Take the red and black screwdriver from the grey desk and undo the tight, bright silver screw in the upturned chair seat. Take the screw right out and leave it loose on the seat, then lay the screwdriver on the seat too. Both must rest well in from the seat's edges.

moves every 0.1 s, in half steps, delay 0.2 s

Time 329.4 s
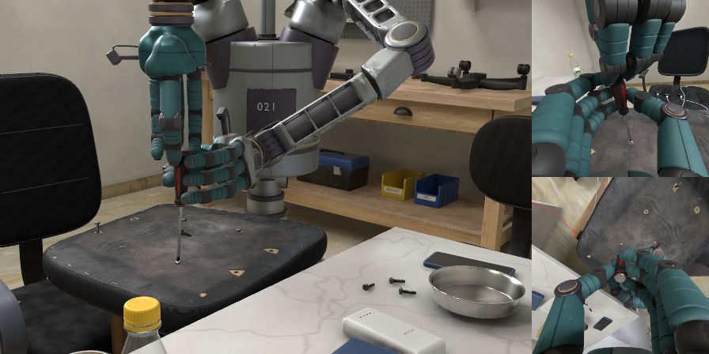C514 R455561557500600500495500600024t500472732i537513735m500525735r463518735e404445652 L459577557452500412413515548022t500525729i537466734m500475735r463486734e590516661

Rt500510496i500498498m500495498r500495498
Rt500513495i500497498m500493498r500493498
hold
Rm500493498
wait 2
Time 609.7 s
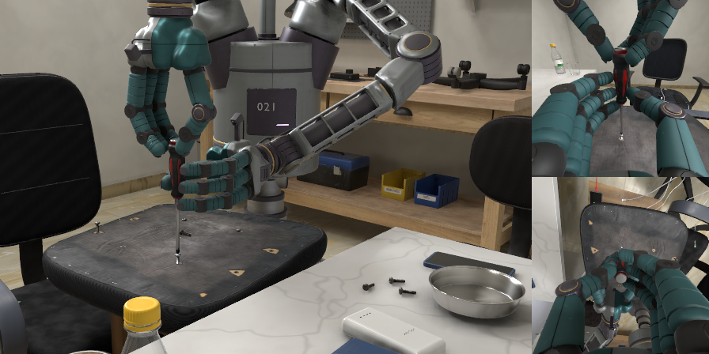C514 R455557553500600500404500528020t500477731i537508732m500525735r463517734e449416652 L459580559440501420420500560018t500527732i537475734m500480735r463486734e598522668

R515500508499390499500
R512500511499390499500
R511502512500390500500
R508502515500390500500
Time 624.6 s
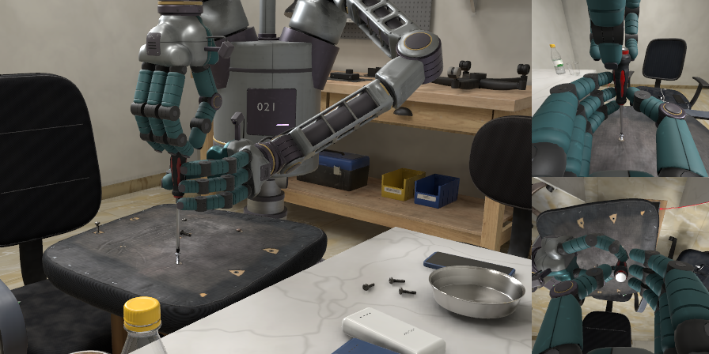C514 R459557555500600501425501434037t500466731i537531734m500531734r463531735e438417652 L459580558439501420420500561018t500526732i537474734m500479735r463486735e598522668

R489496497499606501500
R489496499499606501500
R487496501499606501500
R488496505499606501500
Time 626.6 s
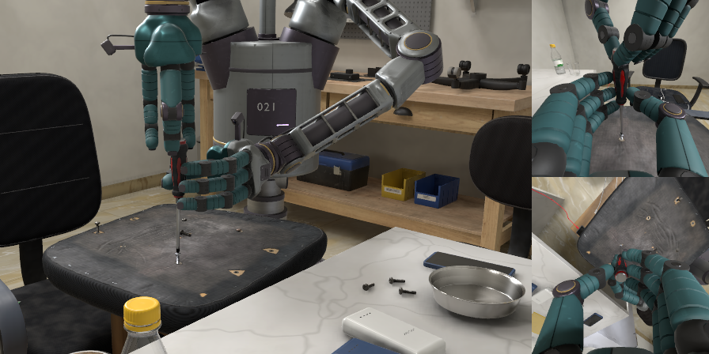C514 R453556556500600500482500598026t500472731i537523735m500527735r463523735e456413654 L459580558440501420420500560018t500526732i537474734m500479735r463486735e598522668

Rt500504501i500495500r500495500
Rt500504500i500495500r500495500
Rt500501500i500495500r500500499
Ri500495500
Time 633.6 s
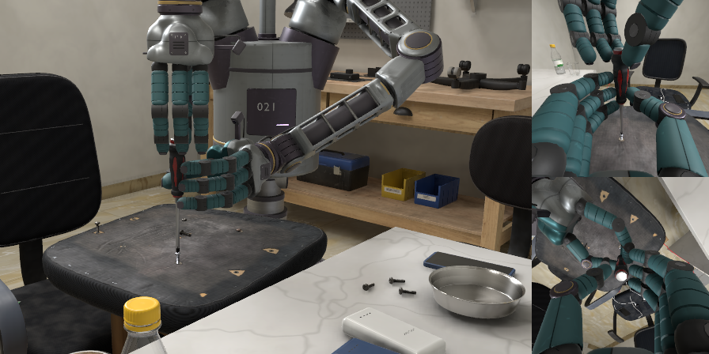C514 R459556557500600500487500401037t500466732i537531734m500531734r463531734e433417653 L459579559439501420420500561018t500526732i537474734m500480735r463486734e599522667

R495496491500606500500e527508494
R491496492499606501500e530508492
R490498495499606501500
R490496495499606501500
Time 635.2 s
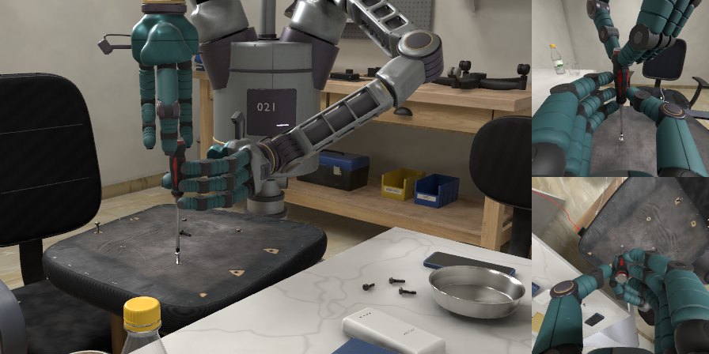C514 R452556556501600500483501598037t500466732i537531734m500531734r463531734e455413654 L459579559439501420420500561018t500526732i537474734m500480735r463486734e599522667

hold
Rt500503500i500497500m500497500r500497500
Rt500504500i500496500m500495500r500495500
Ri500496500
Rt500504500i500496500m500495500r500495500
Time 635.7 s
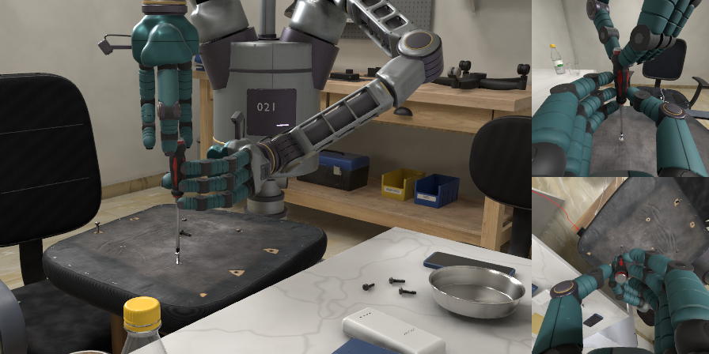C514 R452556556500600500482500598033t500468731i537529734m500529735r463529734e455413654 L459579559439501420420500561018t500526732i537474734m500480735r463486734e599522667

Rt500504500i500496500m500495500r500495500
Rt500504500i500496500m500495500r500495500
Rt500504500i500496500m500495500r500495500
Rt500504500i500496500m500501500r500495500
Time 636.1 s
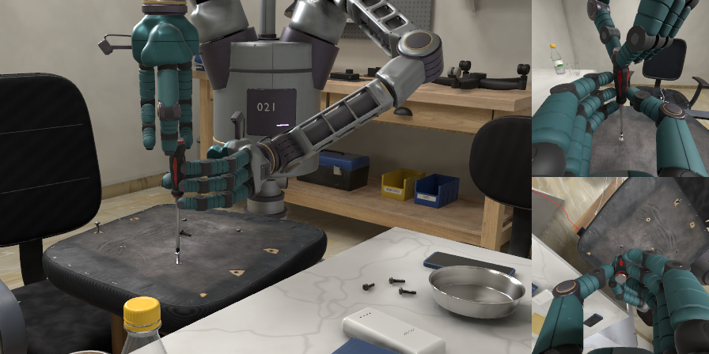C514 R452556556500600500482500598024t500472731i537525734m500524735r463524734e455413654 L459579559439501420420500561018t500526732i537474734m500480735r463486734e599522667

Rt500504500i500496500r500495500
Rt500504500i500496500r500499500
Rt500499500i500496500
Ri500496500r500500499
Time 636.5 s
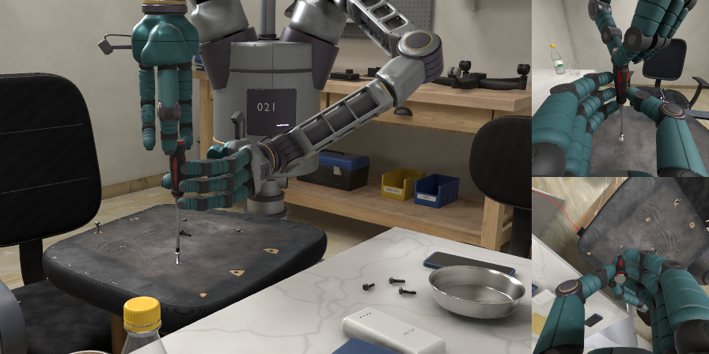C514 R452556556500600500482500598020t500476732i537520734m500524735r463520735e455413654 L459579559439501420420500561018t500526732i537474734m500480735r463486734e599522667

Ri500496500m500499500
Ri500495500
Ri500495500
Ri500495500
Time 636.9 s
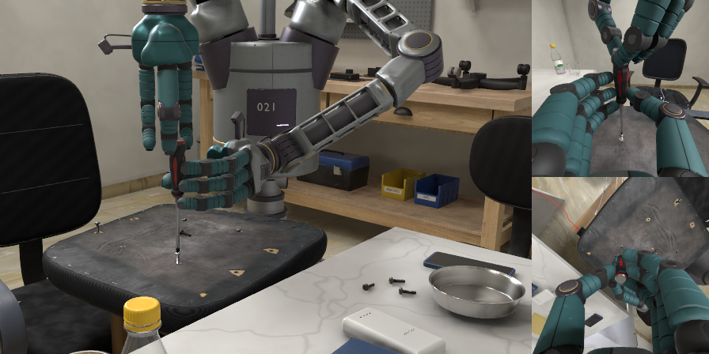C514 R452556556500600500482500598021t500475732i537515734m500524735r463521735e455413654 L459579559439501420420500561018t500526732i537474734m500480735r463486734e599522667

Ri500501500
Rt500505499i500499499m500497499r500497499
Rt500508497i500498498m500495498r500496498
Rt500505498i500499499m500497499r500497499
Ri500499500m500496499r500497499
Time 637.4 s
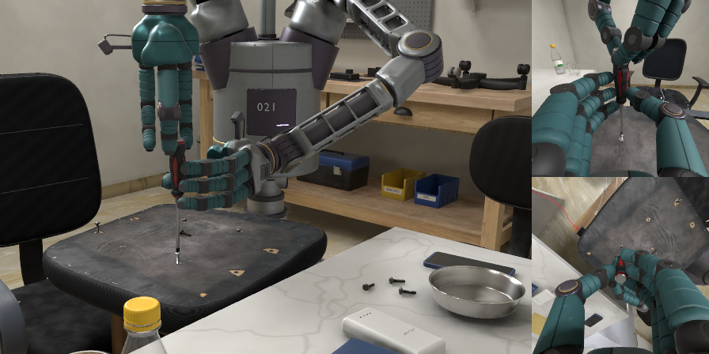C514 R452556556500600500482500598019t500476731i537512734m500524735r463521734e455413654 L459579559439501420420500561018t500526732i537474734m500480735r463486734e599522667

R503498503t500504499i500499500r500496499
R503502503500492500500t500505498m500495499e515516492
R504502499500462500500t500506498i500498500r500495499e510518491
R506502495499432501500t500507497i500498499m500495498
R507502493499414501500t500508497i500497499m500493498r500495498
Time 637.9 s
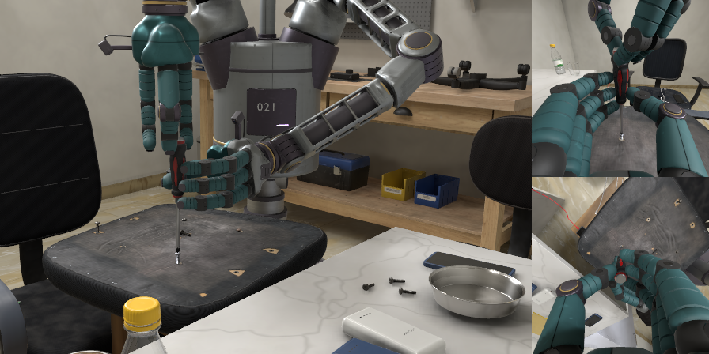C514 R452557556500600500476500597017t500478731i537510733m500523734r463520734e456414653 L459579559439501420420500561018t500526732i537474734m500480735r463486734e599522668

R510500494500402500500t500508497
R513500494500394500500
R513500496499390499500
R515500502499390499500
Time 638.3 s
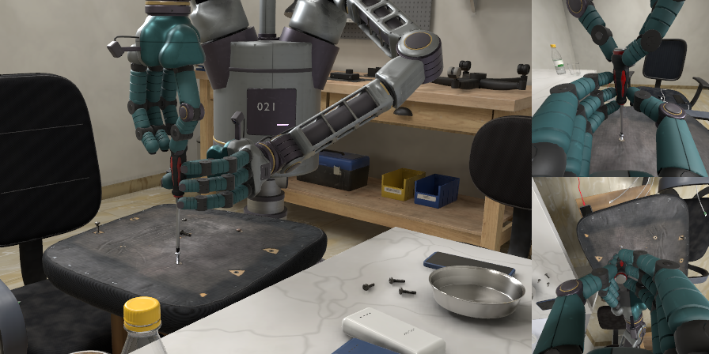C514 R454557553500600501415499553016t500479730i537507732m500523734r463519734e451416652 L459579558440501420420500560018t500526732i537474734m500480735r463486734e598522668

R515500505499390499500
R514500506499390499500
R514500509499390499500 Le500506503
R511500512499390499500
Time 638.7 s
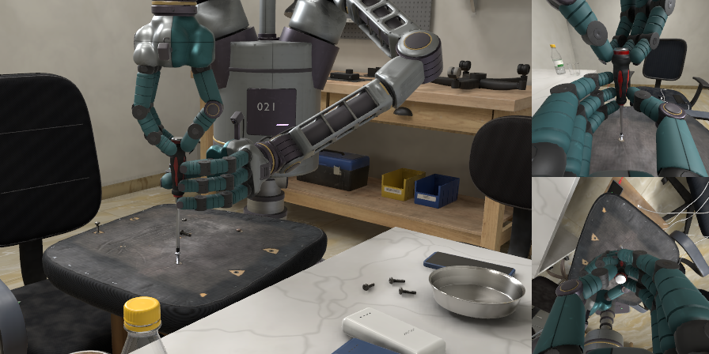C514 R458557554500600500404500472016t500478730i537507732m500522734r463519733e445416652 L459579559440501420420500560018t500527732i537475734m500480735r463486734e598522667

R506500513500390500500e460516498
R506500516500390500500e456518496
R502500517501392499500e459518496 L501494501
R499500517501392499500e460518498
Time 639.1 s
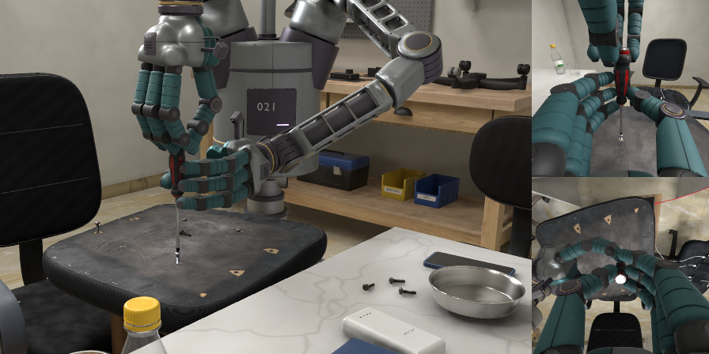C514 R460557556499600500456499410016t500478730i537507732m500522734r463519733e437416653 L459579559440501420420500560019t500527732i537475734m500480735r463486734e598522668

R496500517501392499500
R493500517501394499500
R492500515501394499500
R491500514500396500500 L501496501
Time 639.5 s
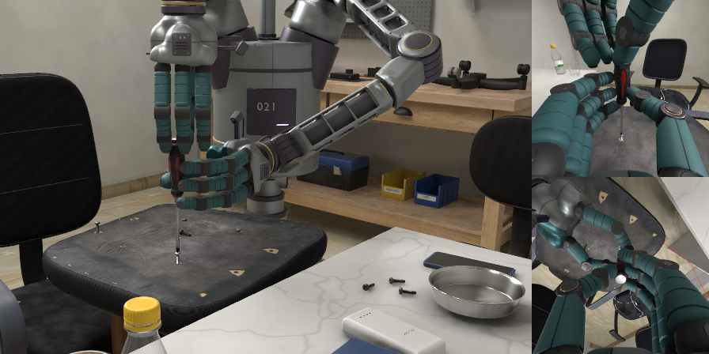C514 R460557558499600500526500403016t500478730i537507732m500522735r463519733e429417654 L459579559440501420420500560019t500527732i537475734m500480735r463486734e599522668

R488500511500396500500
R488500511501398499500
R487500506501400499500
R486500502500400500500e465536494
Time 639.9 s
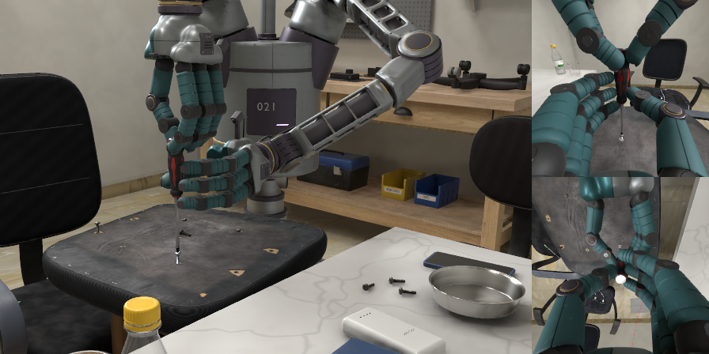C514 R457557560500600499587500450016t500479730i537507732m500522735r463519734e421419655 L459579559440501420420500560018t500527732i537475734m500480735r463487734e599522668

R489500502500400500500e466538492
R490500501500400500500
R489500497500402500500
R492500494500404500500
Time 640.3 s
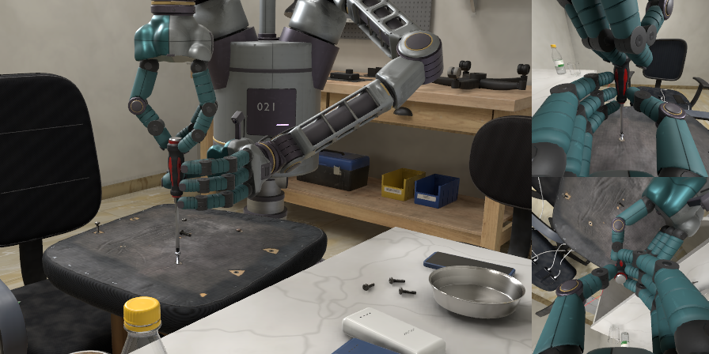C514 R455556560500600500597500523016t500479730i537507732m500522735r463519733e414424655 L459579558440501420420500560018t500527732i537475734m500480735r463486734e599522668

R497500494500404500500
R498500491500404500500
R498500491500404500500m500493497r500496499
R503500492500404500500e488546489
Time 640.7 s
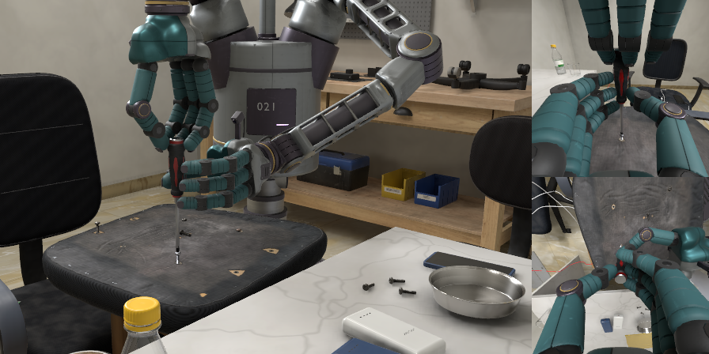C514 R452556558500600500557500582016t500478730i537507732m500522735r463519733e410429654 L459579558440501420420500560018t500526732i537475734m500480735r463486734e599522668

R505500493497424500500e485546489
R501502499497464500500
hold
R504500504500500500500
